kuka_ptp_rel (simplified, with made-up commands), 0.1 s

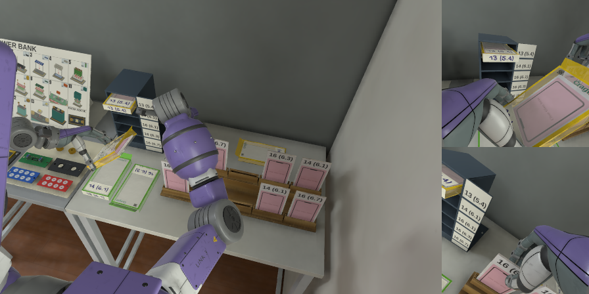R joints 79 17 -41 85 28 -92 37, 622 -87 201, 0 0 -100, 100 -1 0, 15, tips 15 31 125, 24 61 126, 6 62 126, -10 40 66. L joints 105 61 -107 103 89 -18 50, 532 144 144, -4 -66 -75, -100 6 0, 91, tips 15 9 124, 21 -96 126, 4 -97 126, -13 -97 122. Torso joints 486. Base. Camera -6 -326 857, 68 13 -72, 23 -97 5

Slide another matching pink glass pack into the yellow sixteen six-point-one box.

R: GRIP(4.5)
R: SET_thumb({thumb_x 0.0, thumb_y 1.8, thumb_z 0.0})
R: SET_index({index_x 0.0, index_y -2.0, index_z 0.0})
R: SET_middle({middle_x 0.0, middle_y -1.8, middle_z -0.1})
L: GRIP(75.8)
